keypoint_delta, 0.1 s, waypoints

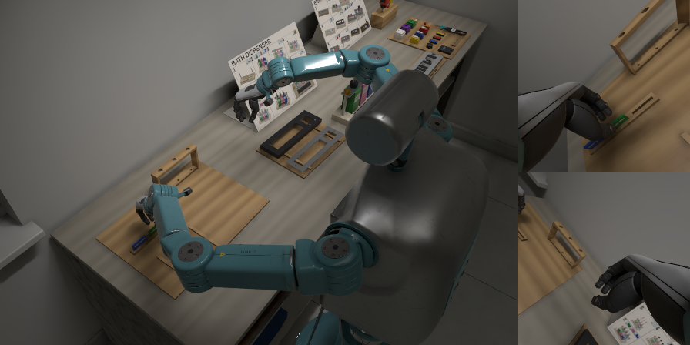R -34 897 1125, 0 100 0, -91 0 42, 14, tips 15 32 125, 24 62 126, 6 61 126. L -322 1072 829, 2 100 -3, 80 -3 -60, 16, tips 15 -32 124, 24 -62 126, 6 -63 125. Base. Camera 1139, 0 72 70, 100 -1 0

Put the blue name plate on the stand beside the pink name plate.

R501500500504500499496499503t500499500i500500500m500501500 L499524501496501503503500497t500501500i500501500m500500501 B500500500
